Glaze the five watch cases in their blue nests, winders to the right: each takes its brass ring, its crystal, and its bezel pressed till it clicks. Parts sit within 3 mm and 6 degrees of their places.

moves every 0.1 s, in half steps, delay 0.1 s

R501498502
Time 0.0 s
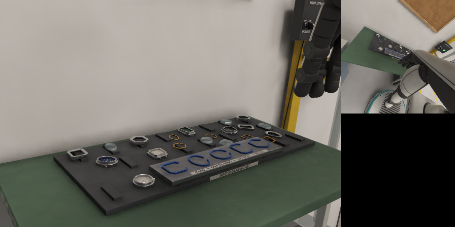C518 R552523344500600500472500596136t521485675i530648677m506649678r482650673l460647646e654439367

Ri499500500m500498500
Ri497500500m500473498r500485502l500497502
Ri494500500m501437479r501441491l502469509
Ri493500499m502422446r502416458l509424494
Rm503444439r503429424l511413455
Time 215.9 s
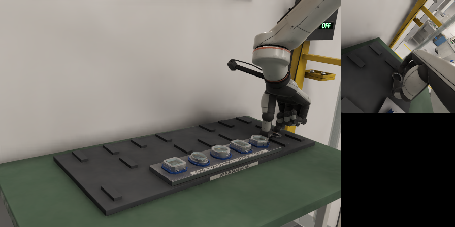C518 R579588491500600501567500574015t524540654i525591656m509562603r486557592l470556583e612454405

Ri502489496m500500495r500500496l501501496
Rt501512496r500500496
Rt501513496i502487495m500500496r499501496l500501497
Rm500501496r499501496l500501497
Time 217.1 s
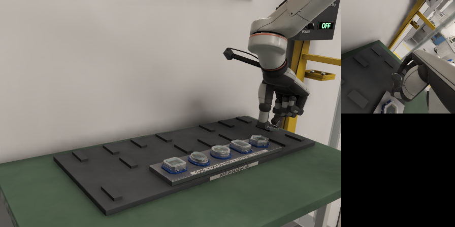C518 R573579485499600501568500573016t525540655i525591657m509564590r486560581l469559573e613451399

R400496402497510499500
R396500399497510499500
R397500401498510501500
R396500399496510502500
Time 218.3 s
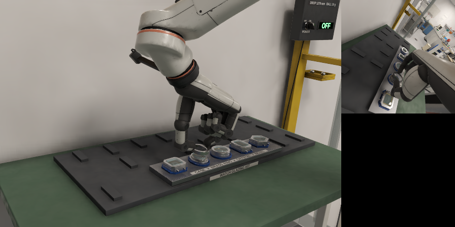C518 R520579434500600501581499558016t525540655i525591657m509564590r485561580l468559572e585465385

hold
hold
R502506499
R502512499
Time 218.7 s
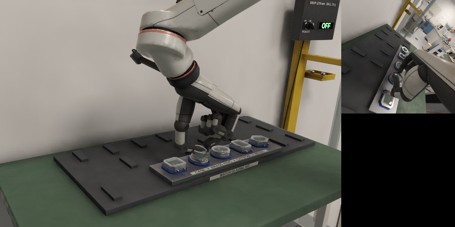C518 R520579433499600500581500558016t525540655i525591657m509564590r485561580l468559572e585465385

R502514499
R502510499
R502508499
R502506499
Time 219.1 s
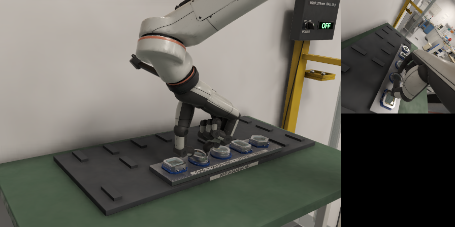C518 R520582433499600500581500558016t525540655i525591657m509564590r485561580l468559572e584466385

hold
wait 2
R502508499
R502514499
R502522499
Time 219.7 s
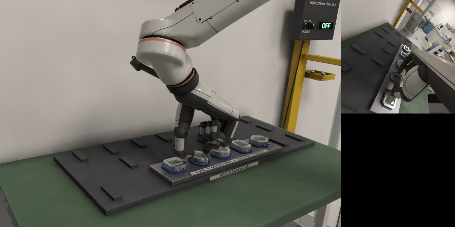C518 R520583433499600500581501558016t524540655i525591657m509564590r485561580l468559572e584467385

R502528499
hold
hold
R502516499
R504508500
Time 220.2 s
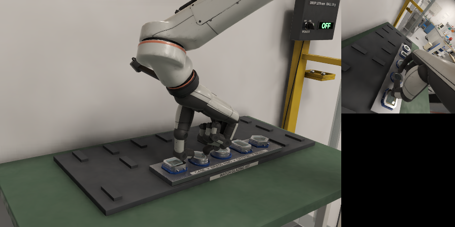C518 R520584433499600501581501558016t524540654i525592656m509564590r485561580l468559572e583467385

R504504500
R504502500
R502502499
R502502499
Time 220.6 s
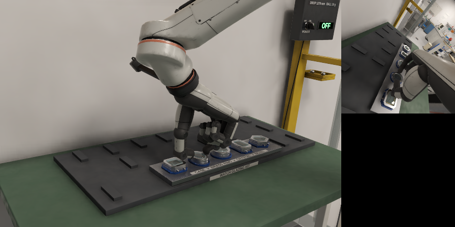C518 R520583433499600500581501558016t524540655i525591657m509564590r485561580l468559572e583467385

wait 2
R502500499
R502496499
hold
R502496499
hold
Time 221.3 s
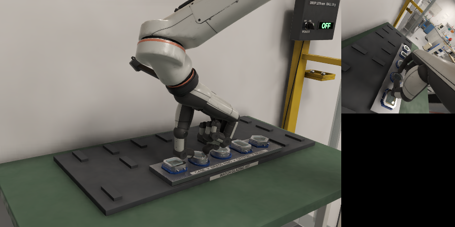C518 R520583433499600500581501558016t524540655i525591657m509564590r485561580l468559572e583467385

hold
hold
hold
R504502498
hold
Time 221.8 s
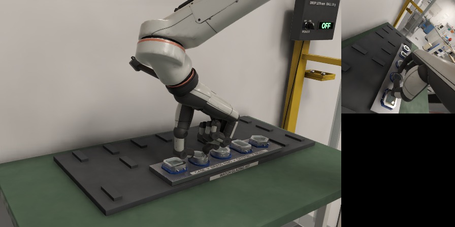C518 R520583433499600500581500558016t524540655i525591657m509564590r485561580l468559572e583467385

R503502501
hold
R502502499
hold
